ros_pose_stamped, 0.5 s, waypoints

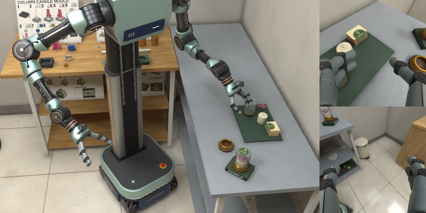R 393 -418 952, 80 34 -50, 41 -91 2, 126, tips 0 -75 146, 12 74 147, -12 74 147. L 530 341 943, 75 14 -64, 19 -98 0, 65, tips 0 42 146, 12 -40 146, -12 -40 146. Base. Camera 1415 -812 2140, -62 44 -65, 57 82 1
right_pose: {position: {x: 0.3934, y: -0.4177, z: 0.9524}, orientation: {x: -0.845, y: -0.185, z: -0.492, w: 0.095}}
right_gripper: {position: 0.1261}
right_thumb: {thumb_x: 0.0000, thumb_y: -0.0749, thumb_z: 0.1456}
right_index: {index_x: 0.0115, index_y: 0.0736, index_z: 0.1467}
right_middle: {middle_x: -0.0115, middle_y: 0.0736, middle_z: 0.1467}
left_pose: {position: {x: 0.5300, y: 0.3411, z: 0.9430}, orientation: {x: -0.902, y: -0.087, z: -0.421, w: 0.040}}
left_gripper: {position: 0.0646}
left_thumb: {thumb_x: 0.0000, thumb_y: 0.0415, thumb_z: 0.1456}
left_index: {index_x: 0.0115, index_y: -0.0402, index_z: 0.1465}
left_middle: {middle_x: -0.0115, middle_y: -0.0402, middle_z: 0.1465}
base: {forward: 0.0000, left: 0.0000, turn_left: 0.000}

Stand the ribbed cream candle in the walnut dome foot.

left_pose: {position: {x: 0.5372, y: 0.3844, z: 0.9600}, orientation: {x: -0.940, y: -0.056, z: -0.337, w: 0.021}}
left_gripper: {position: 0.0647}
left_thumb: {thumb_x: 0.0000, thumb_y: 0.0416, thumb_z: 0.1456}
left_index: {index_x: 0.0115, index_y: -0.0403, index_z: 0.1464}
left_middle: {middle_x: -0.0115, middle_y: -0.0403, middle_z: 0.1464}
